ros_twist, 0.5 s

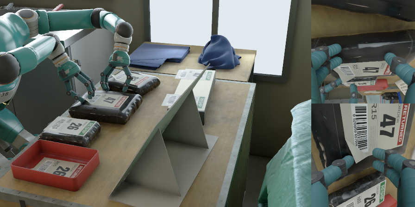R 503 -44 80, 51 0 -86, 86 0 51, 30, tips 0 -24 145, 12 23 147, -12 23 147. L 568 89 65, -2 -52 -86, 99 -14 6, 70, tips 0 44 145, 12 -43 146, -12 -43 146. Base. Camera 1160 -1232 713, -27 85 -45, 96 29 -3

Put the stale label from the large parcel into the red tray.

right_twist: {linear: {x: 0.035, y: 0.015, z: 0.005}, angular: {x: 0.00, y: 0.00, z: 0.00}}
right_gripper: {position: 0.031}
right_thumb: {thumb_x: 0.000, thumb_y: 0.000, thumb_z: 0.000}
right_index: {index_x: 0.000, index_y: 0.000, index_z: 0.000}
right_middle: {middle_x: 0.000, middle_y: 0.000, middle_z: 0.000}
left_twist: {linear: {x: 0.000, y: 0.000, z: 0.000}, angular: {x: 0.00, y: 0.00, z: 0.00}}
left_gripper: {position: 0.070}
left_thumb: {thumb_x: 0.000, thumb_y: 0.000, thumb_z: 0.000}
left_index: {index_x: 0.000, index_y: -0.002, index_z: -0.001}
left_middle: {middle_x: 0.000, middle_y: -0.001, middle_z: 0.003}
cmd_vel: {linear: {x: 0.000, y: 0.000}, angular: {z: 0.000}}
